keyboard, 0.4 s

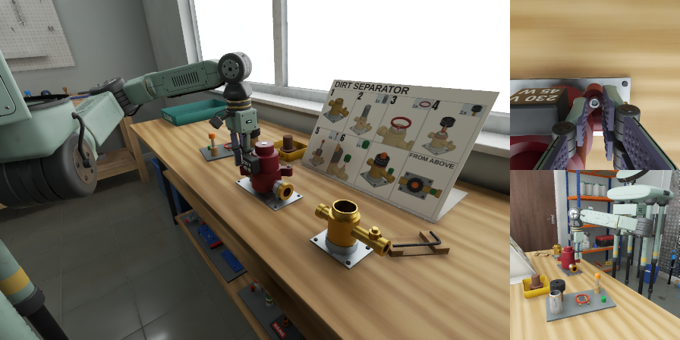R -52 295 654, 0 100 0, -56 0 83, 14. Base. Camera 390, -3 45 89, 100 7 0

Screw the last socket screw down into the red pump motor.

> a5 w3 q48
